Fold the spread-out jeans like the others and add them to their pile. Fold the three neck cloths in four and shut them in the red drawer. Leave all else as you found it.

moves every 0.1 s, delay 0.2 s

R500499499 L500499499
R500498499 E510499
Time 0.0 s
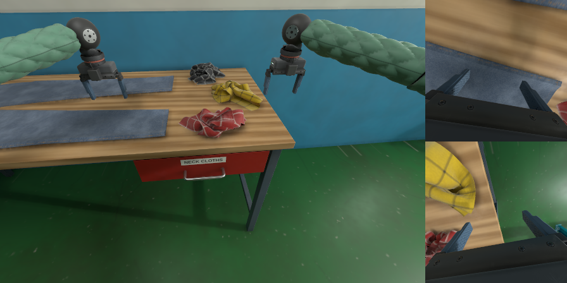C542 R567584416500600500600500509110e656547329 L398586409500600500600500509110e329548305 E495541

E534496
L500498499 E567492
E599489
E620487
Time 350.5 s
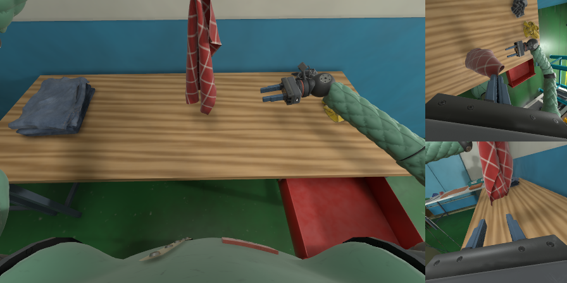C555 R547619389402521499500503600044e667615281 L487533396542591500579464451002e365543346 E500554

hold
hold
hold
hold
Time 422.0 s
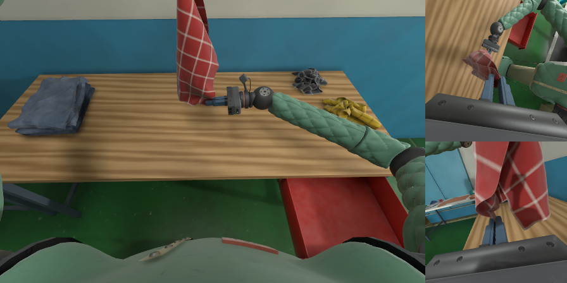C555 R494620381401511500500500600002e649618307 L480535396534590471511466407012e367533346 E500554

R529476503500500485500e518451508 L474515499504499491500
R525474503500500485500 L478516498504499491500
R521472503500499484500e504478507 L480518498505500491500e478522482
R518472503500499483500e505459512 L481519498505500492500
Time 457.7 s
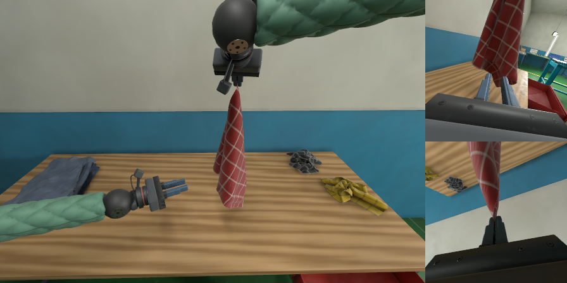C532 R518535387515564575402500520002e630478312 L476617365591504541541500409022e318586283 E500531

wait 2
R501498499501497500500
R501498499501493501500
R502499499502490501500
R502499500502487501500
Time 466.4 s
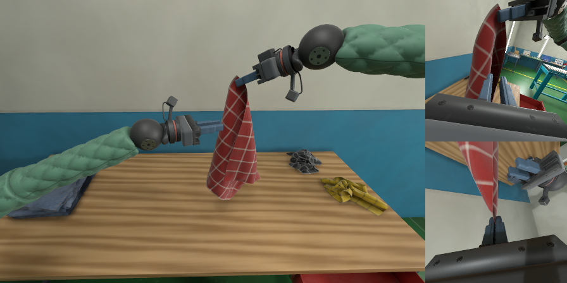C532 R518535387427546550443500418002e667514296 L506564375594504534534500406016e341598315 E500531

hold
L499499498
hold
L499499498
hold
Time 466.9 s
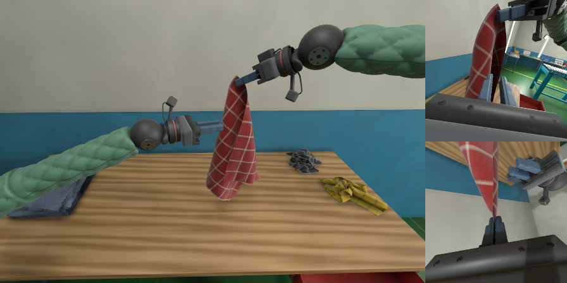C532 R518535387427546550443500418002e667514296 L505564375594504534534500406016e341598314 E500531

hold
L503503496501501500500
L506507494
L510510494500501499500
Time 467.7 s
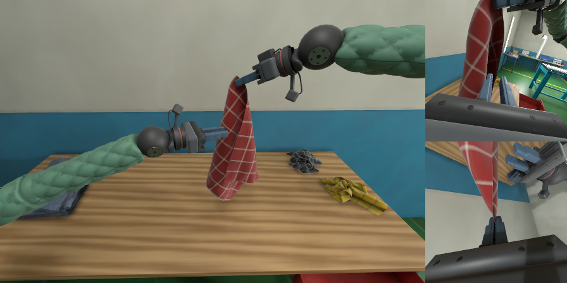C532 R518535387427547550443500418002e667514296 L510569373595503532532500405016e344603315 E500531

L521506506
L518506505
L515507503500500500497
L510510501500500500497
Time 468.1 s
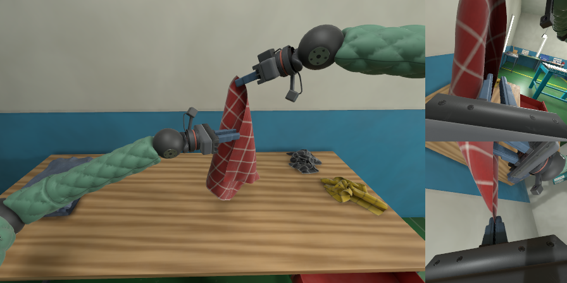C532 R518535387427546550443500418002e667514296 L519572376595504532532500405016e353609321 E500531

L503514499
L497519498
L493524498
L491526497
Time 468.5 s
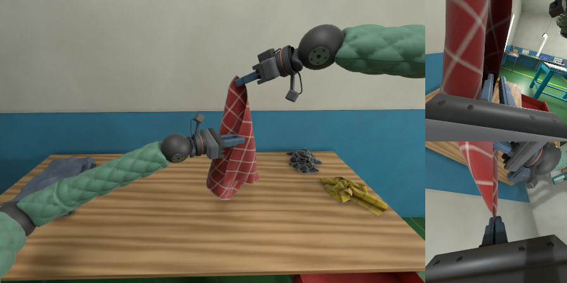C532 R518535387427546550443500418002e667514296 L524579377595504532532500405013e357613323 E500531

L492526497
L493526497
L493526496
L493525496
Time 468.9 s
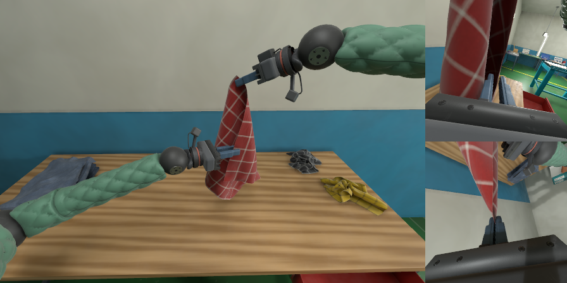C532 R518535387427546550443500418002e667514296 L521590377595504532532500405013e354617318 E500531

L493523496
L493523496
L492523496
L492523495
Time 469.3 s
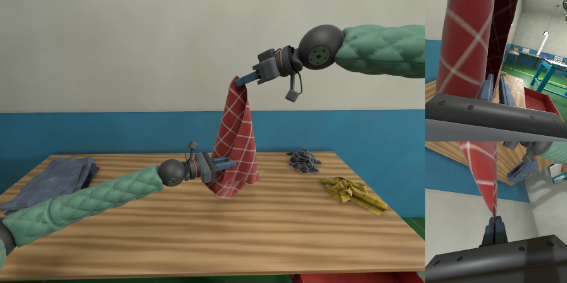C532 R518535387427546550443500418002e667514296 L518602376595504532532500405013e350618313 E500531

L494520495
L495518496
L495515497
L497512497
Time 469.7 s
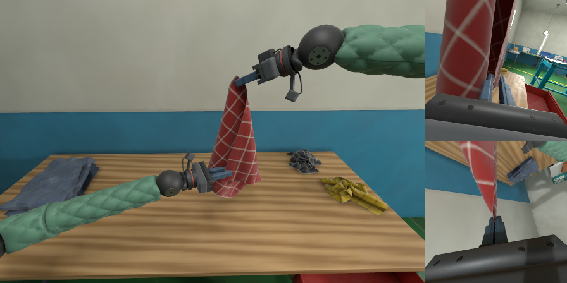C532 R518535387427546550443500418002e667514296 L515612375595503532532500405013e347618309 E500531

L498507497
L499503497
L500499498
hold
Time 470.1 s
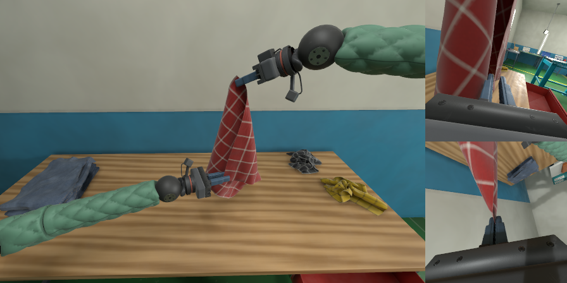C532 R518535387427546550443500418002e667514296 L513617374595504532532500405013e345617308 E500531

hold
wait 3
L501498498
hold
L500498498
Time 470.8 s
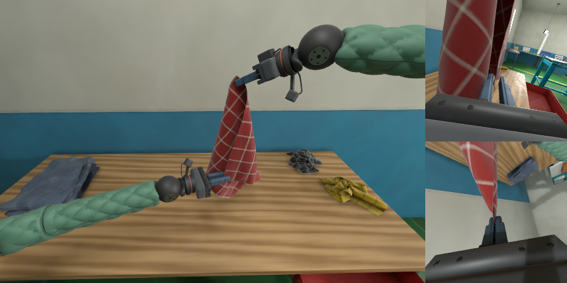C532 R518535387427546550443500418002e667514296 L513617374595504532532500405013e345617308 E500531

hold
hold
hold
hold
hold
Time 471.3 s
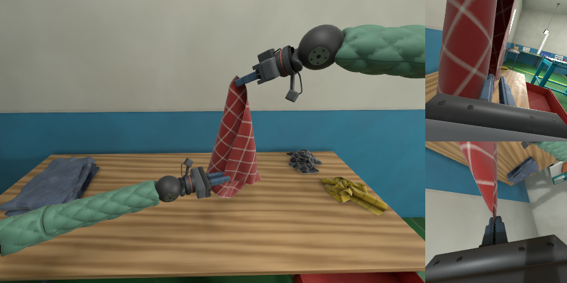C532 R518535387427546550443500418002e667514296 L514617374595504532532500405013e345617308 E500531

hold
hold
L501498498
L502498498500500500486
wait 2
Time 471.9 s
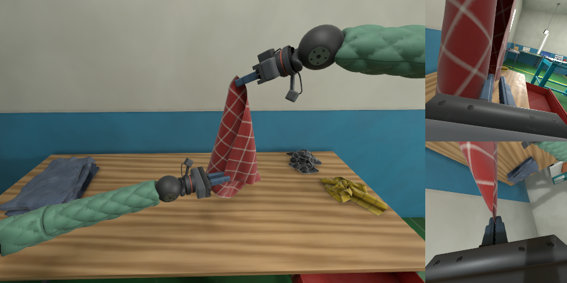C532 R518535387427546550443500418002e667514296 L514617374595504532532500405013e345618308 E500531

hold
hold
hold
hold
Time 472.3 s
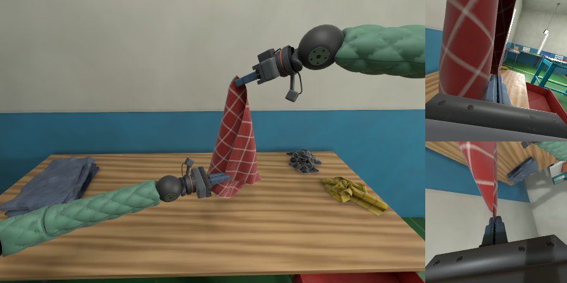C532 R518535387427546550443500418002e667514296 L514617374595504532532500405002e346618308 E500531

hold
hold
hold
hold
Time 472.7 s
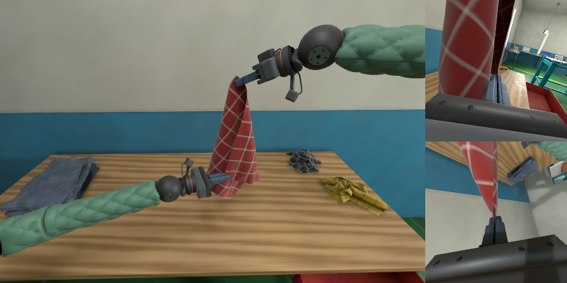C532 R518535387427546550443500418002e667514296 L514617374595504532532500405002e346618308 E500531

R500500499499503499500 L496499499500501501500
R500501500497507498500 L490499500499501503500
R500501501496510498500e490485505 L487499501499501504500
R500502501496511497500 L486499500499502505500
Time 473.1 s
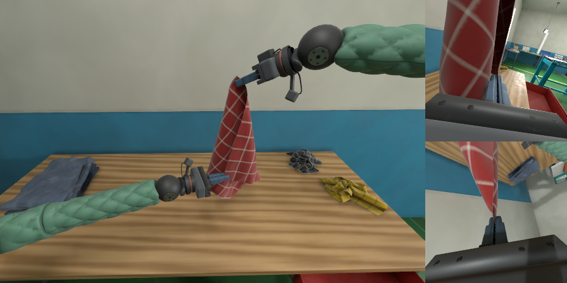C532 R518535387429548552440499420002e667513296 L513617375595505531531501405002e345616309 E500531

R501501501496511497500 L486498501499502505500
R502503502495510498500 L487498501498501505500
R503503502496510498500 L489498501498501505500
R503502502496510498500 L489498502499501505500
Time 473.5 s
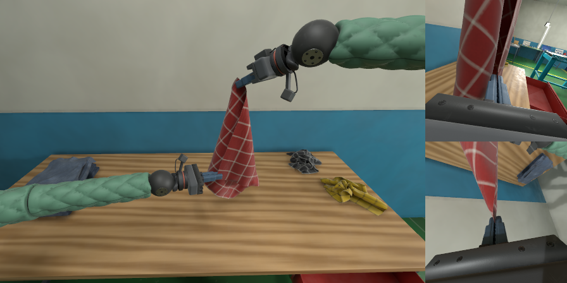C532 R519537388440554559428496430002e664507297 L507617376595512529529501404002e339596313 E500531

R503502502496511498500 L488497502499502505500
R503503502495512497500e486486509 L487497502499502505500e506433517
R503503502495512497500 L485496503499502506500e507436513
R504504503495513497500 L485496503498502506500e510437512
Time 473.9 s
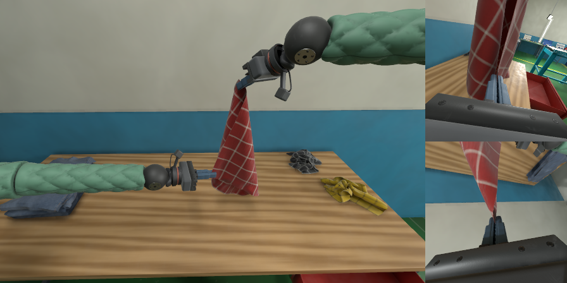C532 R520538390451559564418494443002e661503298 L501616378595519527527501404002e337574317 E500531

R504505504494515497500 L484496504498502507500e513436511
R505505504493516497500 L483496505498502507500e514440508
R506505505493517496500 L483494507498503508500e518439508
R507506504493517496500 L483494507498503508500e524439509
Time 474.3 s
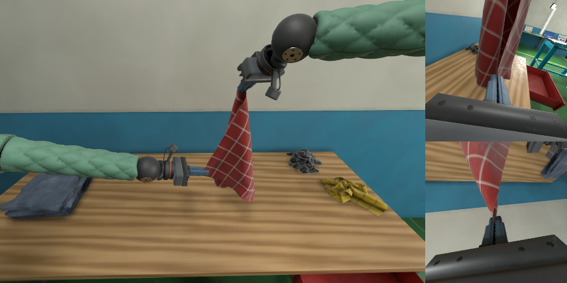C532 R522541392468567567408494462002e655496301 L494616380593528524525501403002e338549319 E500531

R507506504493518496500 L483493508498502508500
R507506504493517497500 L484494507498502508500e524449505
R507506505493517496500 L484493508499503508500e524456505
R507507505493517497500 L484493509499503508500e523462504
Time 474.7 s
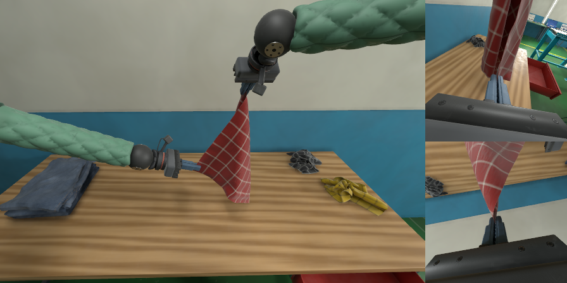C532 R525544394489576565401496487002e646488305 L486613384590539519521500402002e344524320 E500531

R505507505492517500500 L486492508498502508500e519470503
R506508505491517503500 L486492509498502509500e513481501
R507507506491516504500 L486491510499502509500e508488500
R507508507491516505500 L486489511499503509500e506490500
